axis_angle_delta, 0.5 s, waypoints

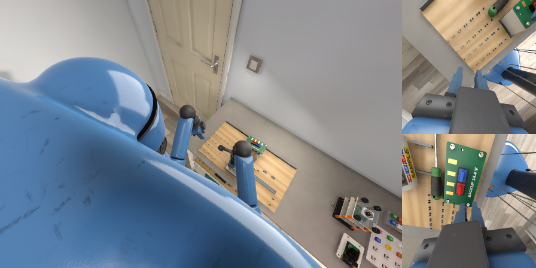R 361 57 120, 0 1 -100, -92 -39 -1, 15. L 377 293 155, 20 -26 -95, -78 -62 0, 30. Base. Camera 79 43 874, 36 32 -88, 66 -75 0

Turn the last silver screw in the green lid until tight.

right position: 0.4 -9.4 2.4; rotation: 0.13 -0.08 0.99 37.0; gripper: 4.5
left position: 0.0 0.0 0.0
base: 0.0 0.0 0.0
